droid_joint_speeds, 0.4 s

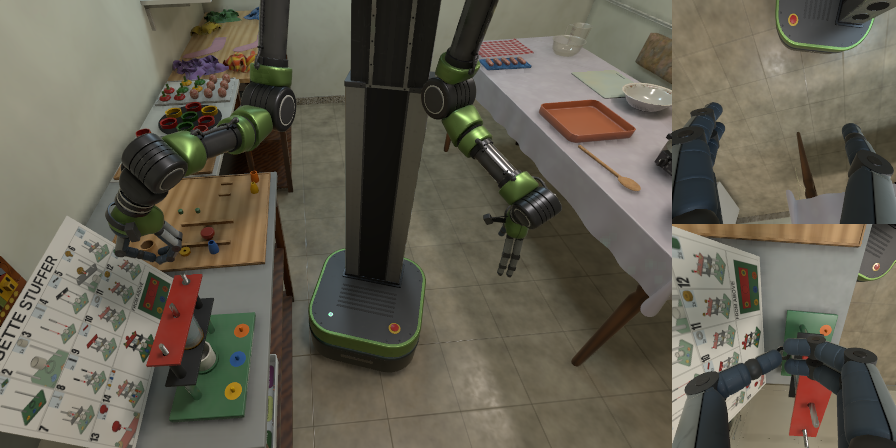R joints 9 13 93 -32 -81 -130, 568 -361 239, -1 -1 -100, -47 88 -1, 1, tips 0 -11 130, 12 8 131, -12 7 131. L joints 47 -18 90 -28 -100 -45, 171 390 24, 0 0 -100, -100 0 0, 126, tips 0 75 145, 12 -74 147, -12 -74 147. Torso joints 816. Base. Camera 941 119 809, -69 -19 -70, -25 97 -2

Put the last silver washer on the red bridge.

[-0.25, 0.46, -0.52, 0.06, 0.14, -0.09, 1.00, 0.000, 0.000, 0.000, 0.000, 0.000, 0.000, 0.000, 0.000, 0.000, 0.00, 0.00, 0.00, 0.00, 0.00, 0.00, 0.00, 0.000, 0.000, 0.000, 0.000, 0.000, 0.000, 0.000, 0.000, 0.000, 0.000, 0.000, 0.000, 0.000]
